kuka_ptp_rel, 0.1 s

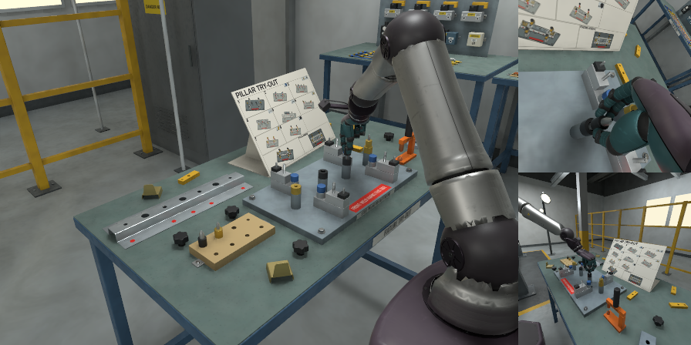R joints 30 43 -14 77 10 23 0, 574 -411 98, 0 -2 -100, 71 -70 1, 13, tips 14 32 124, 23 60 125, 6 59 125, -10 43 56, -22 42 51. Torso joints 685. Base. Camera -62 555 591, 65 -61 -45, -70 -72 -4

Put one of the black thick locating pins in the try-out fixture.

PTP_REL {A1 0.12, A2 0.31, A3 0.13, A4 0.06, A5 0.05, A6 -0.39, A7 -0.07}
GRIP(0.4)
